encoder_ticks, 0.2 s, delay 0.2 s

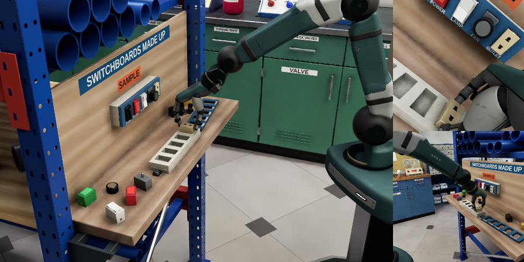R joints 33 9 116 17 10, 509 -267 909, 8 7 -99, 75 -66 2, 22, tips 17 21 124, 16 70 125, 7 45 62. Torso joints 470. Base. Camera 910 936 1551, -30 -83 -47, -94 34 -1
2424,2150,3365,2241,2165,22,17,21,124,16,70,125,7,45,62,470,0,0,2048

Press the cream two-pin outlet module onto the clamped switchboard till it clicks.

2424,2177,3361,2236,2167,6,20,57,112,20,39,114,7,45,62,469,0,0,2048
